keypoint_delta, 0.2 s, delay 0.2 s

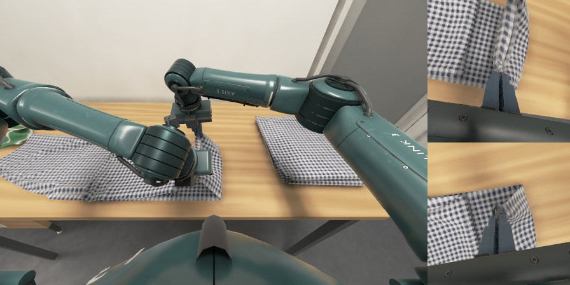R -54 325 400, 10 97 24, 100 -10 -1, 3. L -52 325 243, 8 86 51, 100 -9 0, 3. Base. Head 0 43. Camera 1281, 0 68 73, 100 0 0

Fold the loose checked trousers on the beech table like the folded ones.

R500500500504499500495500500 L500500500504500499495501499 B500569498
